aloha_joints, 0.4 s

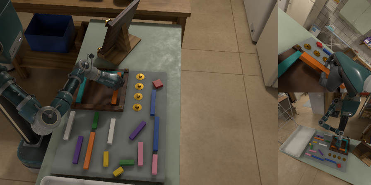R joints 54 26 -88 106 2 -78 86, 535 38 54, 27 2 -96, 96 4 27, 9, tips 19 30 107, 18 62 108, 6 45 62, -10 43 56, -22 42 51. Torso joints 732. Base. Camera 740 -774 1144, -6 59 -81, 99 10 -1
[0.941, 0.451, -1.533, 1.856, 0.038, -1.367, 1.509, 0.10, 0.019, 0.030, 0.107, 0.018, 0.062, 0.108, 0.006, 0.045, 0.062, -0.010, 0.043, 0.056, -0.022, 0.042, 0.051, 0.732, 0.000, 0.000, 0.000]

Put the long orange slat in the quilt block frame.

[0.927, 0.446, -1.537, 1.810, 0.044, -1.307, 1.493, 0.00, 0.018, 0.039, 0.102, 0.020, 0.052, 0.103, 0.006, 0.045, 0.062, -0.010, 0.042, 0.056, -0.021, 0.042, 0.051, 0.732, 0.000, 0.000, 0.000]
